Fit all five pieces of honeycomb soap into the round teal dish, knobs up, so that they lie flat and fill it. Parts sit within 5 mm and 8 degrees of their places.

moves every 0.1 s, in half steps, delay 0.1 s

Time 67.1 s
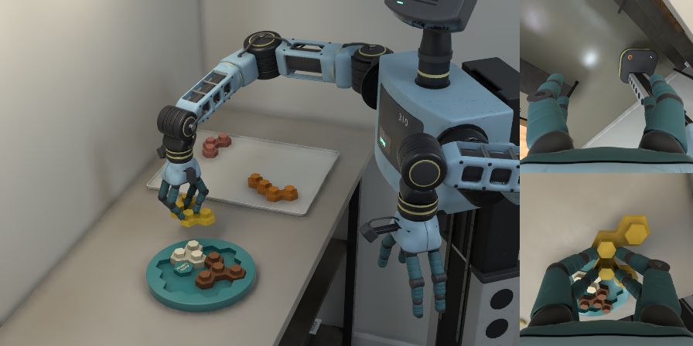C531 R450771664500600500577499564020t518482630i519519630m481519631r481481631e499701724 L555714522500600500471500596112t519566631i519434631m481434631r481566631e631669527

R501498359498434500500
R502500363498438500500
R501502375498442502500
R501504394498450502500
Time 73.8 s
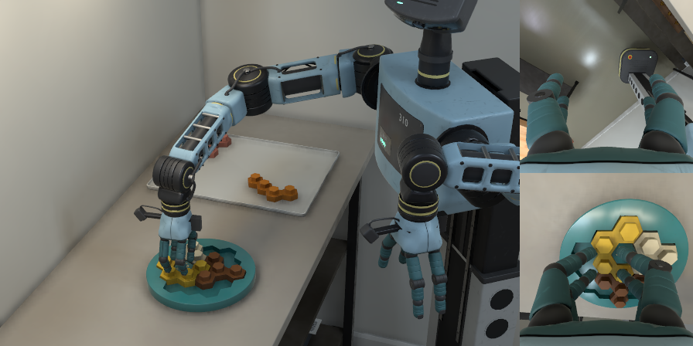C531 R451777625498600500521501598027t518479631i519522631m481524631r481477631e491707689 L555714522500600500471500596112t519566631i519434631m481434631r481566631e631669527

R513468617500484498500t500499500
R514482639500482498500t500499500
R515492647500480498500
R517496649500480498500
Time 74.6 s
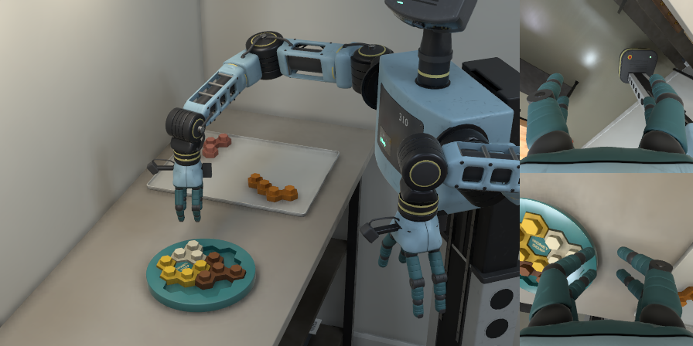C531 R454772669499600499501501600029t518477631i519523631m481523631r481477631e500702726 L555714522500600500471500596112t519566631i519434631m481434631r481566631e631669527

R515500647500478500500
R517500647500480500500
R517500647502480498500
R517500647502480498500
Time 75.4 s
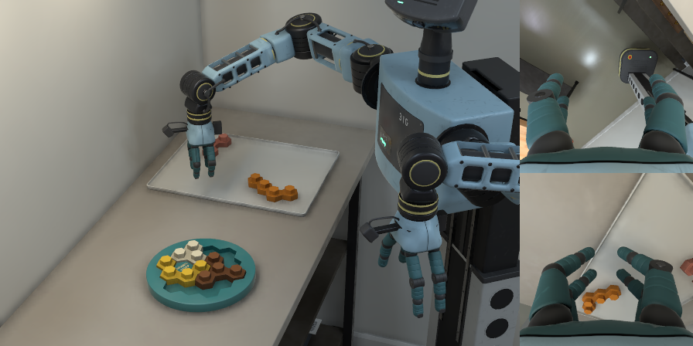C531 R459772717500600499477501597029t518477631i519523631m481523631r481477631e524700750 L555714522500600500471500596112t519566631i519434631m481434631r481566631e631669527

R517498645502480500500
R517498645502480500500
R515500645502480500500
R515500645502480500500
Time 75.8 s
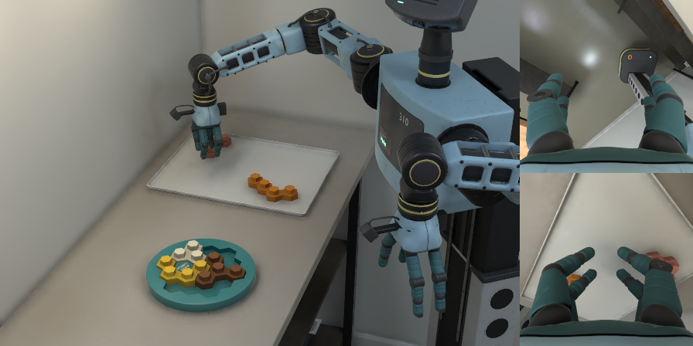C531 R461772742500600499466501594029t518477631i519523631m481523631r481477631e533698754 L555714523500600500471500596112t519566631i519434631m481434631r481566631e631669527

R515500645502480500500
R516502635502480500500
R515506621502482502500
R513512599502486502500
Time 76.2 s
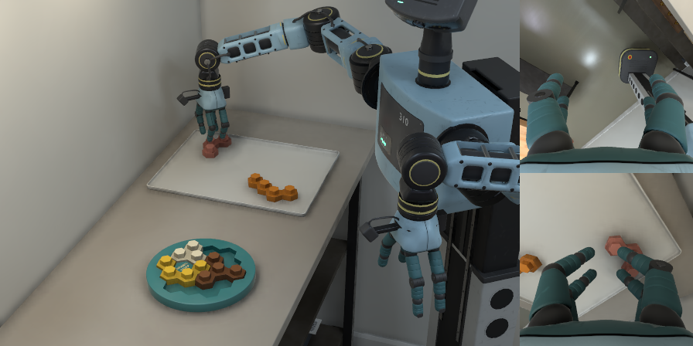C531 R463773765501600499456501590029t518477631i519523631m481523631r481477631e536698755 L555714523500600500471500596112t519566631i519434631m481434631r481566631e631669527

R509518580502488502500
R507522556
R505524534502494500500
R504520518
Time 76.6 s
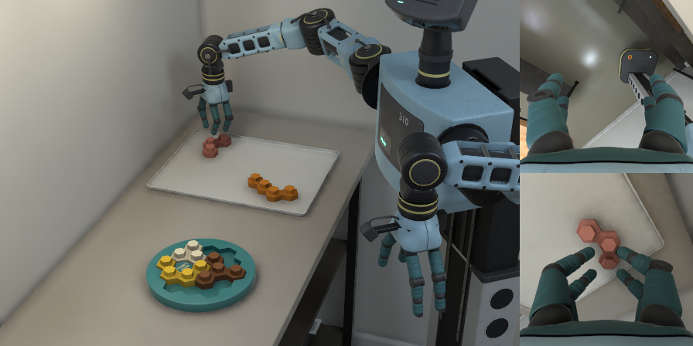C531 R464776778500600499450501587029t518477631i519523631m481523631r481477631e533699754 L555713523500600500471500596112t519566631i519434631m481434631r481566631e631669527

R503512506
hold
hold
R502500500
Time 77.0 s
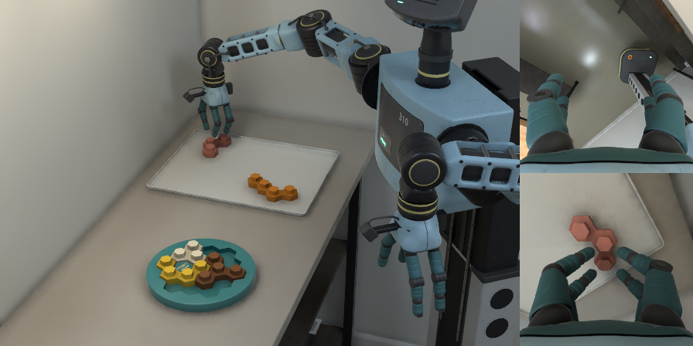C531 R464778780500600500449500586029t518477631i519523631m481523631r481477631e532700754 L555714523500600500471500596112t519566631i519434631m481434631r481566631e631669527

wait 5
R502498496
hold
hold
hold
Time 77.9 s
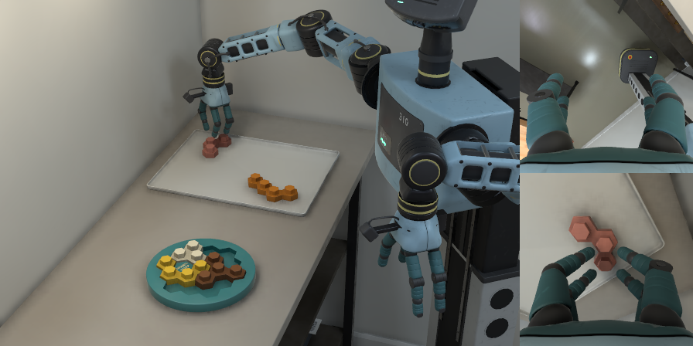C531 R464778780500600500449500586029t518477631i519523631m481523631r481477631e532700753 L555714523500600500471500596112t519566631i519434631m481434631r481566631e631669527

R504508498
R504518498500502500500
R504526498
R504528498
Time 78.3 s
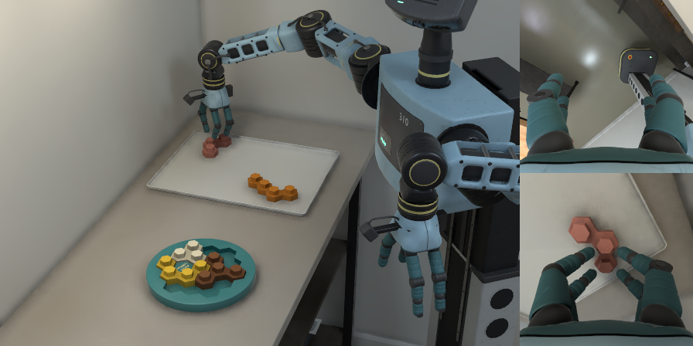C531 R464780779500600500449500586029t518477631i519523631m481523631r481477631e532700753 L555714523500600500471500596112t519566631i519434631m481434631r481566631e631669527

R504522498
R504518498
hold
hold
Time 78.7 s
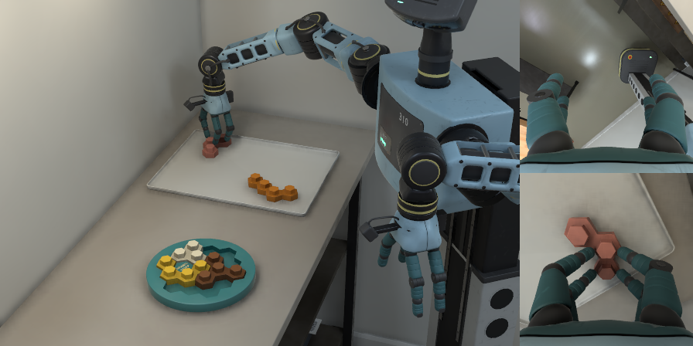C531 R464784779501600500450500586029t518477631i519523631m481523631r481477631e530701753 L555713523500600500471500596112t519566631i519434631m481434631r481566631e631669527

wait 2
Rt500505500i500496500m500496500r500505500
hold
Rt500505500i500496500m500496500r500505500
Rt500501499i500498499m500498499r500502499
Rt500504499i500493498m500493498r500507498
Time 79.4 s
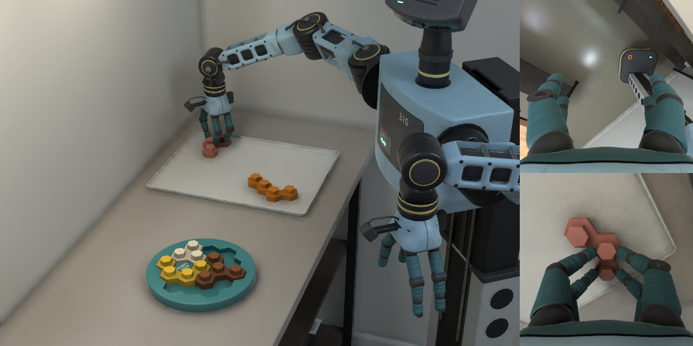C531 R464785779500600500450500586024t518480631i519521631m481521631r481480631e530701753 L555714523500600500471500596112t519566631i519434631m481434631r481566631e631669527

Rt500507498i500488496m500488496r500512496
Rt500508498i500487496m500487496r500513496
R502494500t500507497
R502486500
R502470500
R503452490500504500500
R504436476500510500500
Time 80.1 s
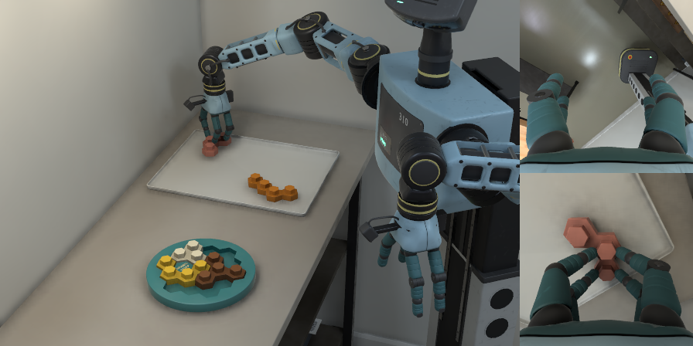C531 R464783779500600500450500586022t518481630i519520631m481520631r481481631e531700753 L555713523500600500471500596112t519566631i519434631m481434631r481566631e631669527

R507434447498520500500
R510444413498532500500
R512462386500540500500
R513476372500546500500
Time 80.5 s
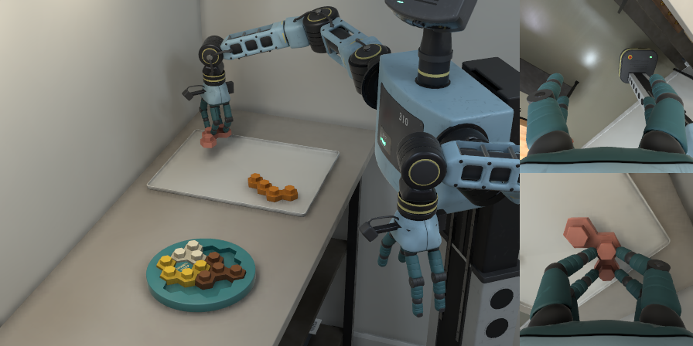C531 R465773772500600500458500591022t518481630i519520631m481520631r481481631e537697755 L555713523500600500471500596112t519566631i519434631m481434631r481566631e631669527

R512488368500548500500
R512496366498550500500
R514500366498550500500
R514500366498550500500
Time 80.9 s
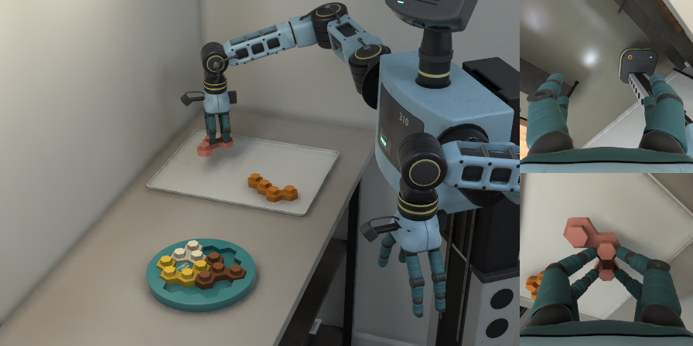C531 R467770751500600501484499599022t518481630i519520631m481520631r481481631e540696757 L555714523500600500471500596112t519566631i519434631m481434631r481566631e631669527

R514500366498550500500
R514498366498550500500
R514498366498548500500
R514500368498548500500
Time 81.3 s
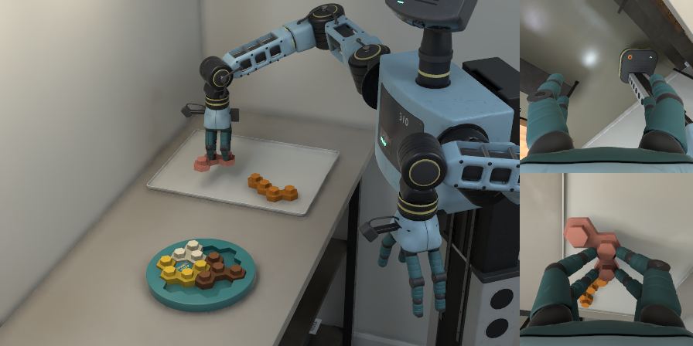C531 R469770729500600501513499599022t518481630i519520631m481520631r481481631e538696756 L555714523500600500471500596112t519566631i519434631m481434631r481566631e631669527

R512500368498548500500
R512498368498550500500
R514498368498550500500e433520468
R514498368498550500500e428514460
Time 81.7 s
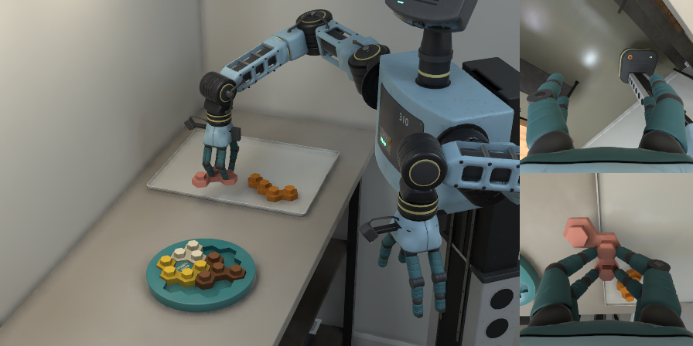C531 R471771707500600501539500592022t518481630i519520631m481520631r481481631e530699753 L555714522500600500471500596112t519566631i519434631m481434631r481566631e631669527

R514498370498550500500e425514452
R512498370498550500500
R512498370500548500500
R512498370500548500500
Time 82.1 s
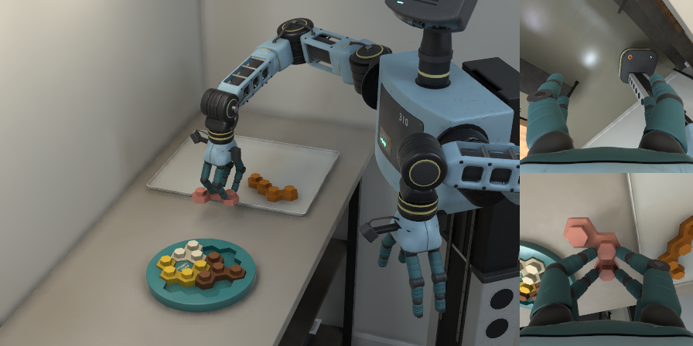C531 R473771685500600500564500577022t518481630i519520631m481520631r481481631e518702745 L555714522500600500471500596112t519566631i519434631m481434631r481566631e631669527

R512498370498550500500
R512500370498550500500
R513500374498548500500
R514502384498544500500
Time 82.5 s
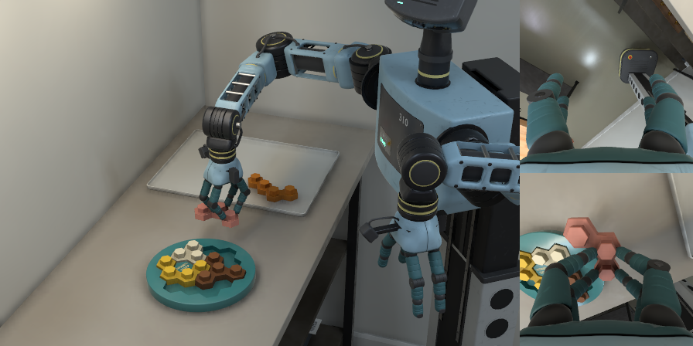C531 R474771663500600501583500556022t518481630i519520631m481520631r481481631e505706732 L555714522500600500471500596112t519566631i519434631m481434631r481566631e631669527

R511504403498536500500
R509508421498530502500
R507512441500522502500
R506514459500516502500
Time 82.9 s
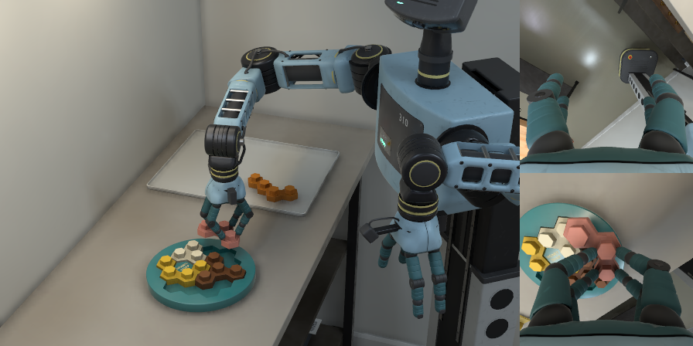C531 R476771645500600500593500536022t518481630i519520631m481520631r481481631e497709718 L555714522500600500471500596112t519566631i519434631m481434631r481566631e631669527

R506514475498510500500
R503510488498506500500
hold
hold
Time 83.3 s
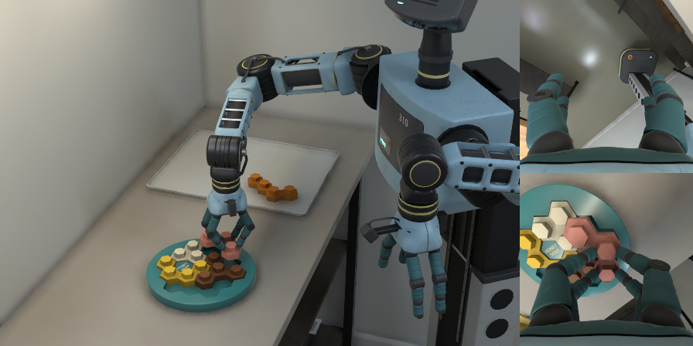C531 R477774639500600500596500529022t518481630i519520631m481520631r481481631e495711713 L555714522500600500471500596112t519566631i519434631m481434631r481566631e631669527

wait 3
R500500504
R501500506
hold
hold
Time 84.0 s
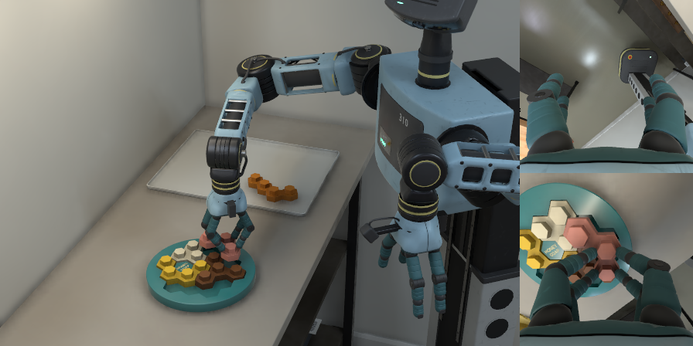C531 R477774639500600500596500528022t518481630i519520631m481520631r481481631e495711713 L555714522500600500471500596112t519566631i519434631m481434631r481566631e631669527

hold
hold
R502502502t501506499r500513495
R502506502
R502510502
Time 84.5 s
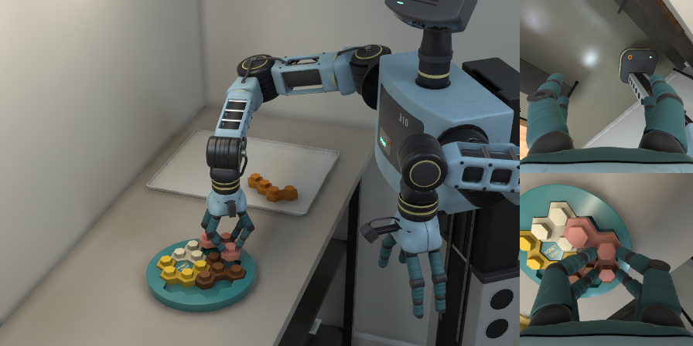C531 R477775640500600500596500528023t519481631i519520631m481520631r481481631e495711713 L555714522500600500471500596112t519566631i519434631m481434631r481566631e631669527

R502512502
R502514502
R502514502
R502514504
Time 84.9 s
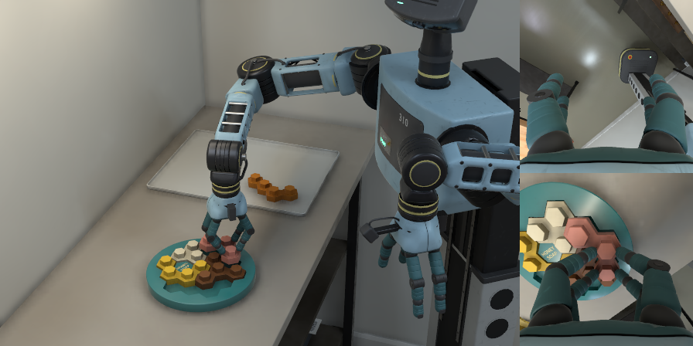C531 R477777639500600500596500528023t519481631i519520631m481520631r481481631e496712713 L555714522500600500471500596112t519566631i519434631m481434631r481566631e631669527

R502512504
R502512502
R500512502
R500512502
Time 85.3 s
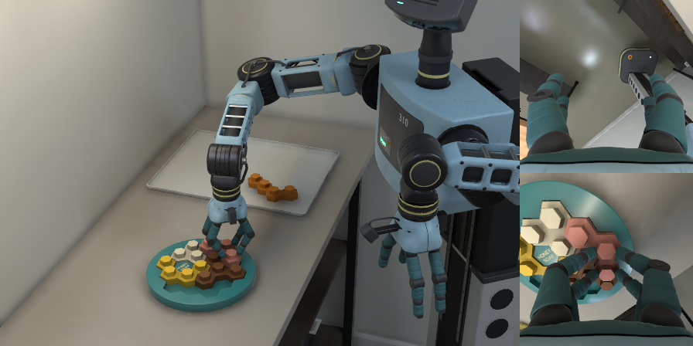C531 R477779640500600500596500528023t519481631i519520631m481520631r481481631e496713713 L555714522500600500471500596112t519566631i519434631m481434631r481566631e631669527

R502514502
R502514502
R502512502
R502508502
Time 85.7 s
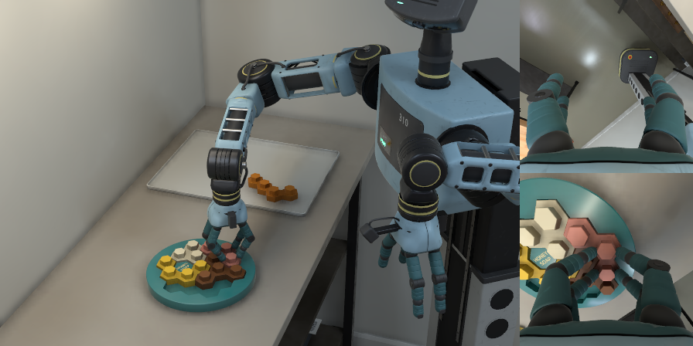C531 R477782640500600500596500528023t519481631i519520631m481520631r481481631e496714713 L555714522500600500471500596112t519566631i519434631m481434631r481566631e631669527

hold
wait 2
Rt500505499i500490497m500490497r500510497
Rt500502500i500496499m500496499r500504499
Rt500499500i500501500m500501500r500499500
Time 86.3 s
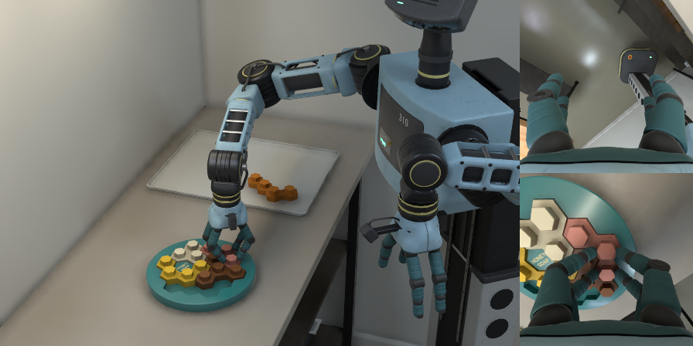C531 R477783640500600500596500528023t519481631i519520631m481520631r481481631e496715713 L555714522500600500471500596112t519566631i519434631m481434631r481566631e631669527

Rt500497500i500503500m500503500r500497500
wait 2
Ri500500499m500499500
Ri500499500m500499500
R500494502
R500482502
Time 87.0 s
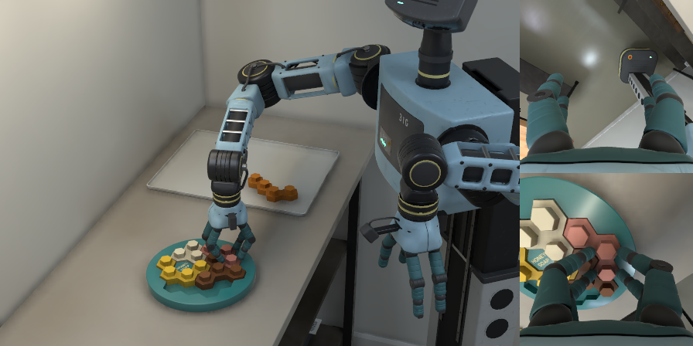C531 R477782640500600500596500528028t519478631i519522630m481522631r481478631e496715713 L555714522500600500471500596112t519566631i519434631m481434631r481566631e631669527

R502468504
R508456521500498500500
R516450547500496500500i500501500r500499500
R525456580500490500500m500501500e529468576
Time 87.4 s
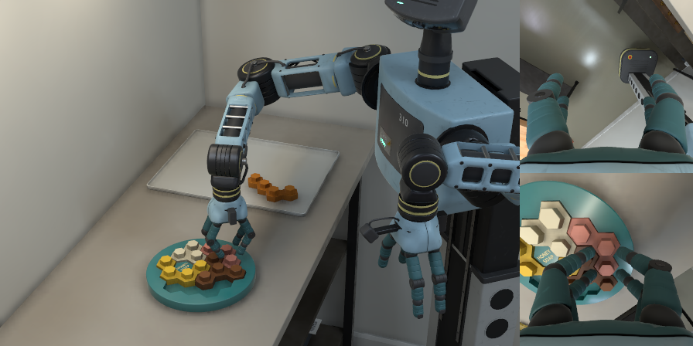C531 R477778640500600500596500529028t519478631i519522631m481522631r481478631e496713714 L555714522500600500471500596112t519566631i519434631m481434631r481566631e631669527

R536468607500488500500e547466598
R541484625500484498500
R544492633502484498500t500499500
R544498633502482498500
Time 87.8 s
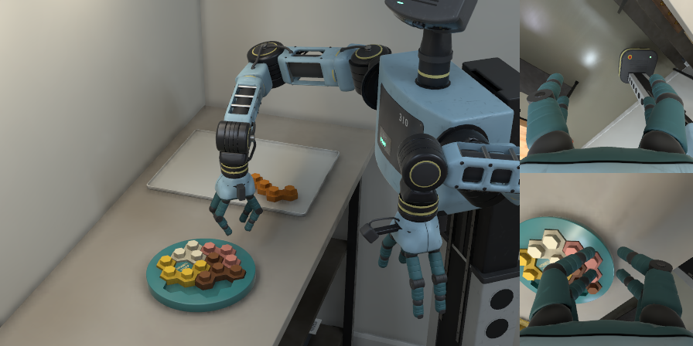C531 R481772655499600500594501534029t519478631i519522631m481523631r481477631e503708729 L555714522500600500471500596112t519566631i519434631m481434631r481566631e631669527

R544500633502484500500
R544500633502484500500
R546500632500484498500
R546500634502482498500
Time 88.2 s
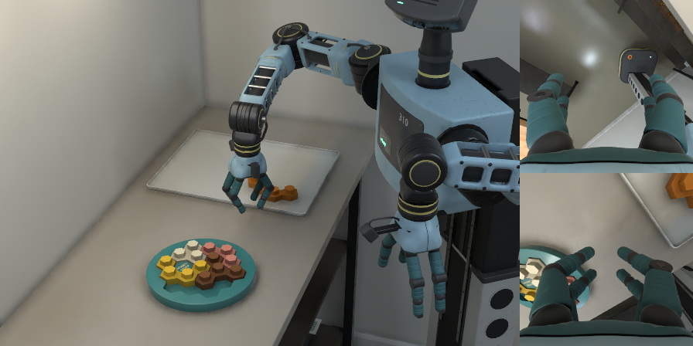C531 R488772677499600500590501543030t519477631i519523631m481523631r481477631e519703746 L555714522500600500471500596112t519566631i519434631m481434631r481566631e631669527

R544502633502482498500
R541506623502484500500
R538510609500486500500
R532514589500490500500
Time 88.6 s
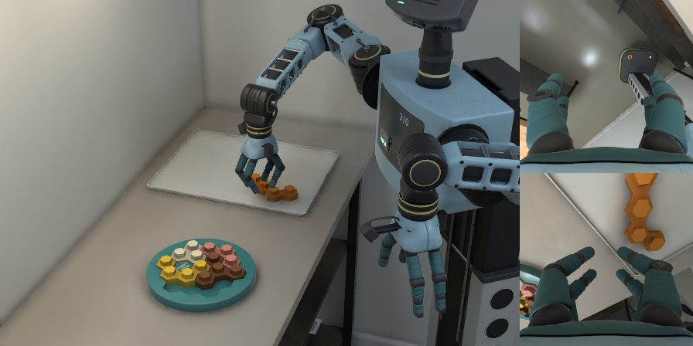C531 R495772699500600500585501552030t519477631i519523631m481523631r481477631e541696757 L555714523500600500471500596112t519566631i519434631m481434631r481566631e631669527

R524520570502492500500e563480508
R516522549502494500500e536492503
R511522529
R505518516
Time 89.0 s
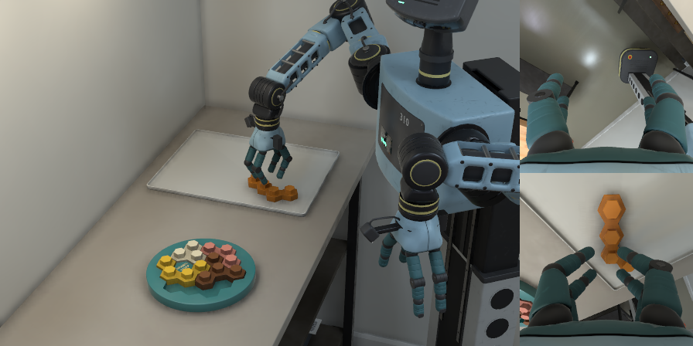C531 R499775712500600500582501557030t519477631i519523631m481523631r481477631e553692759 L555714522500600500471500596112t519566631i519434631m481434631r481566631e631669527

R503512506
R500506502
hold
hold
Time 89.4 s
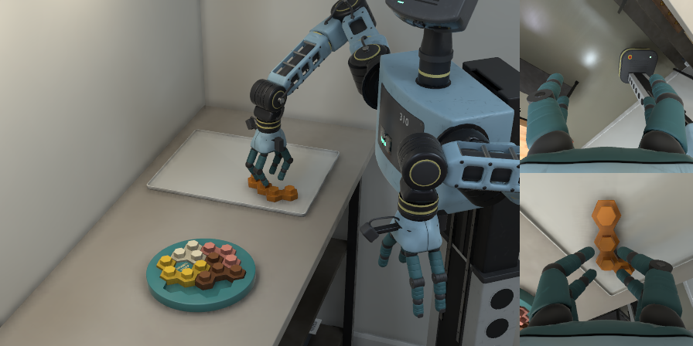C531 R500778714500600500582500557030t519477631i519523631m481523631r481477631e554692759 L555714522500600500471500596112t519566631i519434631m481434631r481566631e631669527

R502500500
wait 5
R502500498
hold
hold
hold
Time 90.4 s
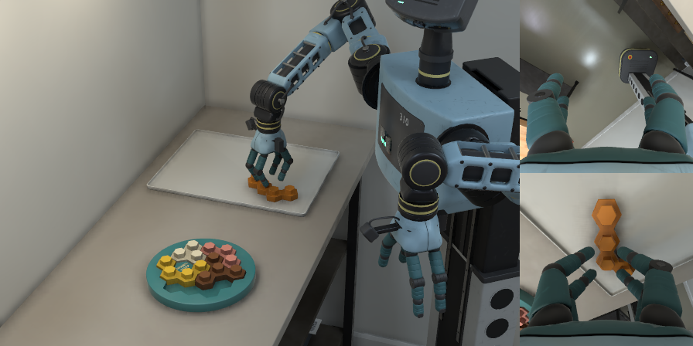C531 R500778714500600500582500557030t519477631i519523631m481523631r481477631e553692759 L555714522500600500471500596112t519566631i519434631m481434631r481566631e631669527

R502510500
R502520502500498500500
R502528502
R500528502
R500524500
